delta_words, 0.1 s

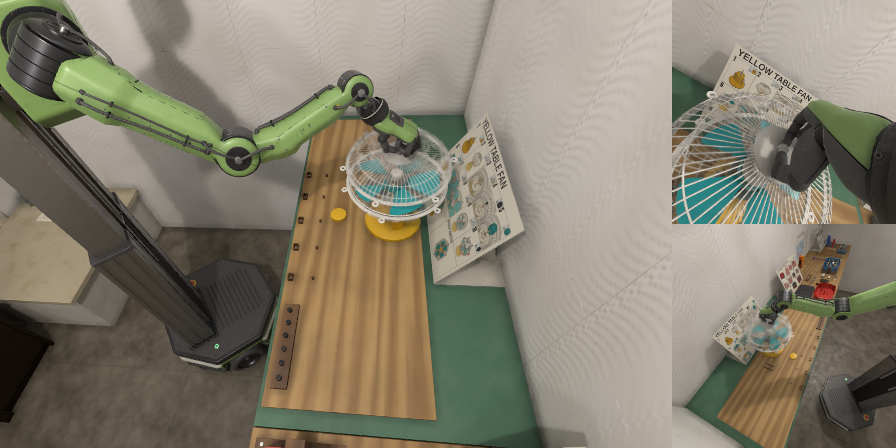R 123 602 675, 2 100 1, 98 -2 -17, 4, tips 20 33 107, 19 58 108, 6 45 63, -10 43 56. Base. Camera 887, -5 79 61, 100 7 0

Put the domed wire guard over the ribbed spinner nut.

R left 1 down 5 away 1 tipaway 0 close 4t501512494i502487492m500500500r500500500 B500500500
